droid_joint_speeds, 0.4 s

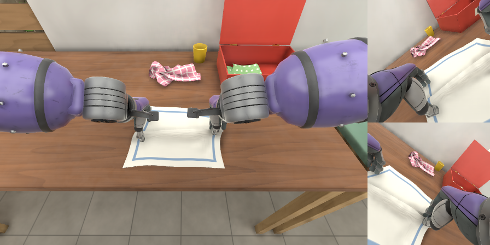R joints 130 38 -113 122 -134 73 -81, 509 -87 45, 0 0 -100, 100 -4 0, 0, tips 15 33 125, 21 47 124, 4 48 125, -13 47 121. L joints 128 45 -114 120 44 -65 88, 520 117 28, -1 0 -100, -100 5 1, 60, tips 15 -9 124, 21 -85 125, 4 -84 125, -13 -85 122. Torso joints 329. Base. Head 0 49. Camera 191 0 426, 66 0 -75, 0 -100 0

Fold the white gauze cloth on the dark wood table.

[0.00, 0.00, 0.00, 0.00, 0.00, 0.00, 0.00, 1.00, 0.000, 0.000, 0.000, 0.000, 0.000, 0.000, 0.000, 0.000, 0.000, 0.000, 0.000, 0.000, -0.05, -0.01, -0.01, -0.02, -0.05, 0.01, 0.02, 0.37, 0.000, 0.000, 0.000, 0.000, 0.000, 0.000, 0.000, 0.000, 0.000, 0.000, 0.000, 0.000, 0.000, 0.000, 0.000, 0.000, 0.00, 0.00]
